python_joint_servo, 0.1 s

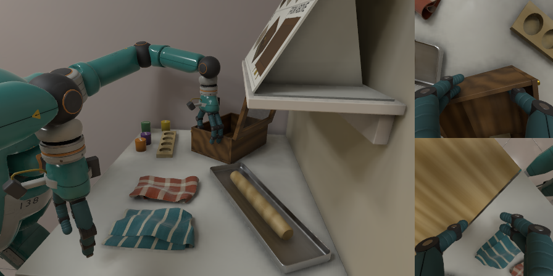R joints 112 82 -65 132 107 -92 -61, 379 -196 934, 1 0 -100, -76 65 0, 56, tips 0 -37 145, 12 36 147, -12 35 146. L joints 115 94 -86 100 104 -84 -18, 501 386 904, 0 -2 -100, -67 74 -1, 75, tips 0 46 146, 12 -42 147, -12 -50 147. Torso joints 378. Base. Camera 648 -545 1269, -15 92 -37, 99 17 2
right.servo_j([1.958, 1.428, -1.130, 2.312, 1.869, -1.604, -1.070])
right.gripper.move(0.056)
right.move_thumb(0.000, -0.037, 0.145)
right.move_index(0.012, 0.036, 0.147)
right.move_middle(-0.012, 0.035, 0.146)
left.servo_j([2.009, 1.643, -1.508, 1.742, 1.822, -1.473, -0.310])
left.gripper.move(0.075)
left.move_thumb(0.000, 0.046, 0.146)
left.move_index(0.012, -0.042, 0.147)
left.move_middle(-0.012, -0.050, 0.147)
torso.move(0.378)
base.move(0.000, 0.000, 0.000)

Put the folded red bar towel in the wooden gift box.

right.move_index(0.012, 0.037, 0.147)
right.move_middle(-0.012, 0.036, 0.146)
left.servo_j([2.010, 1.602, -1.506, 1.693, 1.819, -1.476, -0.144])
left.gripper.move(0.072)
left.move_thumb(0.000, 0.045, 0.146)
left.move_index(0.012, -0.045, 0.147)
left.move_middle(-0.012, -0.045, 0.147)
